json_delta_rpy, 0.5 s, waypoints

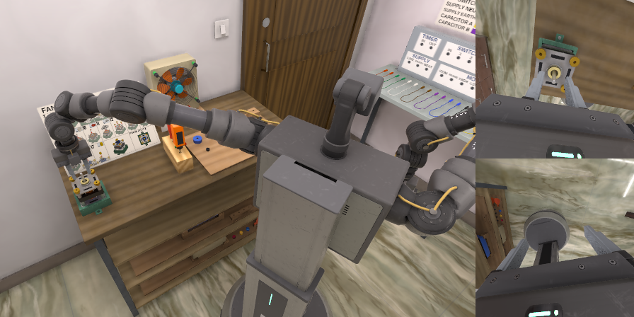R 342 -180 914, 0 0 -100, 0 -100 0, 110. L -285 759 975, 0 1 -100, 94 -34 0, 40. Base. Camera -587 -133 1762, 61 42 -67, 58 -81 2

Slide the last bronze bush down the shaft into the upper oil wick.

{"right": {"position": {"x": 0.1, "y": -0.2, "z": -0.1}}, "left": {"position": {"x": 61.4, "y": 4.6, "z": 45.4}, "rotation": {"roll": 0.0, "pitch": -0.1, "yaw": 0.0}}, "base": {"forward": 0.1, "left": -0.1, "turn_left": 0.0}}
